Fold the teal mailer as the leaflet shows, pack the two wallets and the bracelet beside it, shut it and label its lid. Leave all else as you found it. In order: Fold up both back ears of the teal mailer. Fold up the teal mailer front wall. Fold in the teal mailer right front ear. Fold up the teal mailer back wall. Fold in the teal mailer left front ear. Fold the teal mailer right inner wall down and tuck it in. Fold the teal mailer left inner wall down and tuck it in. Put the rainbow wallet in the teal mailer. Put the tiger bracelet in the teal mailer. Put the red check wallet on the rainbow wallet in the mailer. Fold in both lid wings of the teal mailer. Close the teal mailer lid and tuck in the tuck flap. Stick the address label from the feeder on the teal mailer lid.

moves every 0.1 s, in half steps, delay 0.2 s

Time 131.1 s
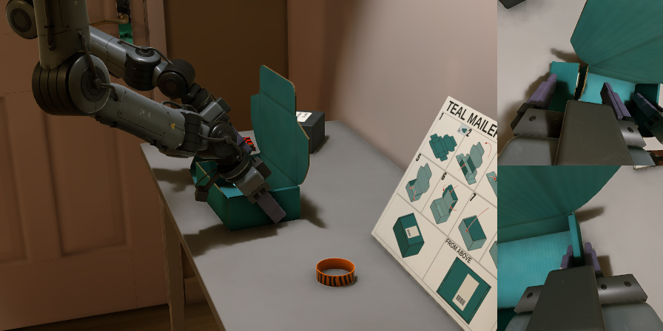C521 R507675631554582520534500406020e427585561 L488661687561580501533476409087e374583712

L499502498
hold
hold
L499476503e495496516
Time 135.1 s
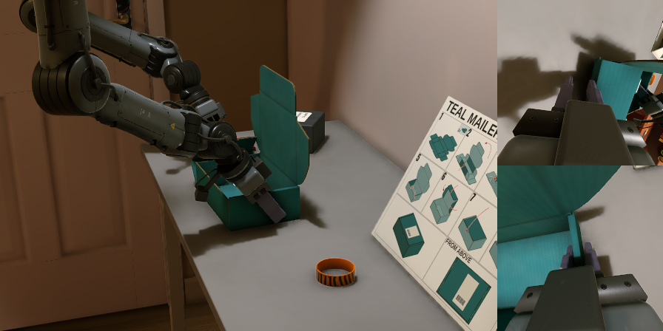C521 R507675631554582520534500406020e427585561 L481667698549579463529445422030e378582718

L512492477501494491500
L508494479
L505496484501498497500
L504498492501498497500
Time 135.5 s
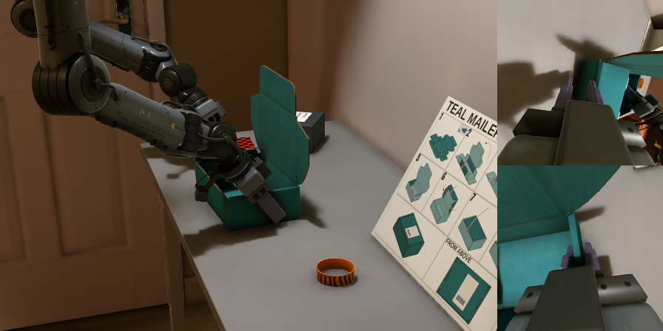C521 R507675631554582520534500406020e427585561 L484665693556575464528442423030e375583713

hold
hold
L499490503499498498500
L499478503501498497500
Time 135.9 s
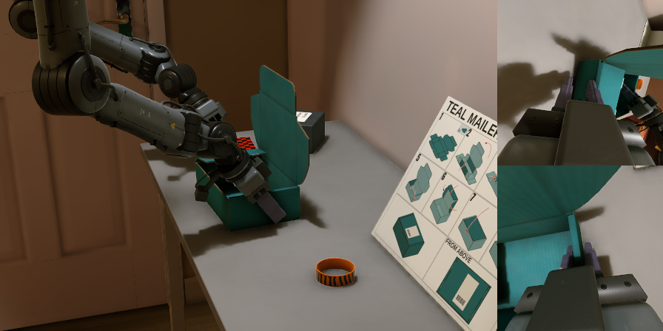C521 R507675631554582520534500406020e427585561 L484665692557574465528443423030e375583713

L500474500501498497500
L502476493501498496500
L505488482501496496500
L509498470503496497500
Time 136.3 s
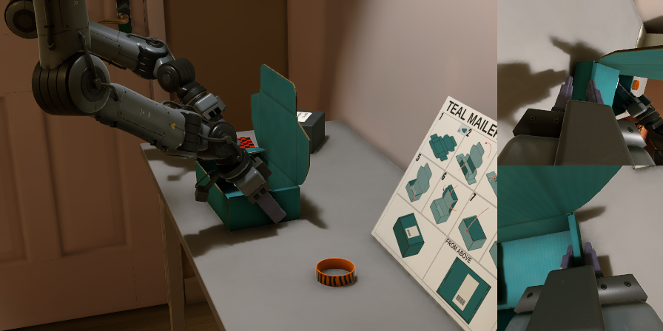C521 R507675631554582520534500406020e427585561 L485660692559573467528442423030e372582712

L511504469512496498500
L511508474521496500500
L508508479532496502500
L503506484543494503500
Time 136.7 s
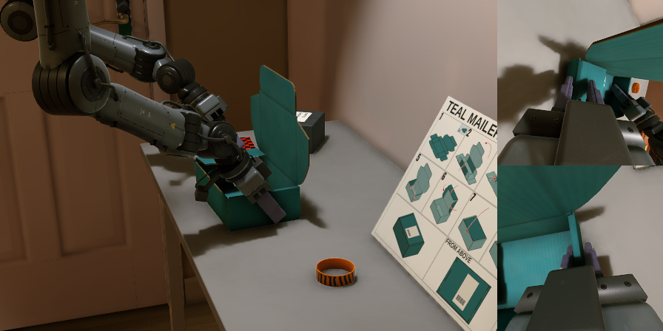C521 R507675631554582520534500406020e427585561 L487660685562575475529449419030e372583706

L504508492547494504500e514504483
L505512496547496504500e530506489
L503516503544498507500e539508486
L501518502537500510500
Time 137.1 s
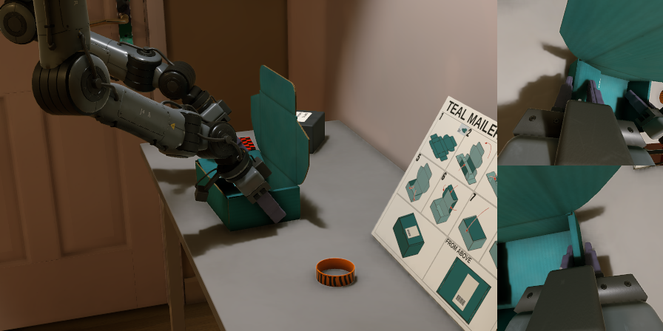C521 R507675631554582520534500406020e427585561 L489662683560580503533479408030e374584702

L499512503521500508500
hold
L497504503
hold
